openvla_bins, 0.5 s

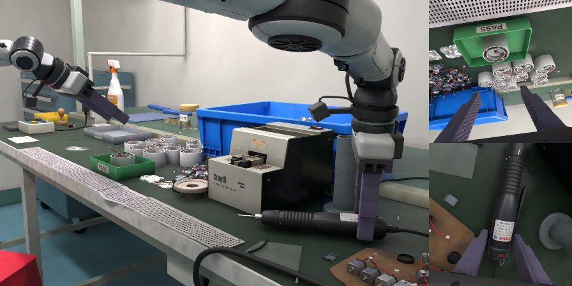R 249 134 716, 3 95 32, 22 -32 92, 49. L -257 -68 1106, 61 50 62, -65 -14 75, 75. Camera 292, 0 -98 -19

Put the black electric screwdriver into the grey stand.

129 129 128 128 128 128 17 127 123 126 128 128 128 150
